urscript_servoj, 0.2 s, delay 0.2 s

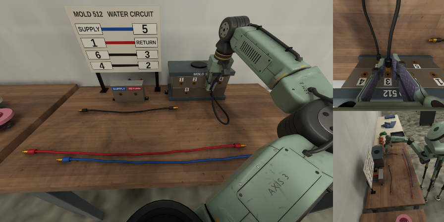R joints 69 113 -76 76 108 -95 13, 770 -242 129, 23 1 -97, -1 100 1, 16. Torso joints 557. Base. Head -2 40. Camera 241 -3 416, 76 -3 -64, -4 -100 0
servoj([1.1982, 1.9796, -1.3286, 1.3310, 1.8807, -1.6563, 0.2249])
rq_move(220)
set_torso([0.557])
set_base([0.000, 0.000, 0.0000])
set_head([-0.0358, 0.6998])

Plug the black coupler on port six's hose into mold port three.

servoj([1.1452, 1.9770, -1.3472, 1.2668, 1.8564, -1.6608, 0.2058])
rq_move(255)
